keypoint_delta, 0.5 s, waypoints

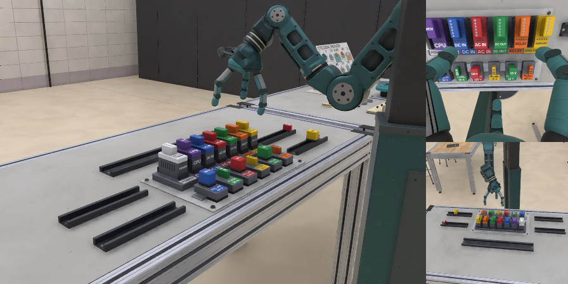R 80 245 1121, -11 99 10, 94 7 32, 129, tips 0 -73 153, 63 36 153, -63 36 153. Base. Camera 1245, 1 31 95, 100 -2 0

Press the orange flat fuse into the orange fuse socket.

R440443482481497493517501506t500488500i511506500m489506500 B500500500
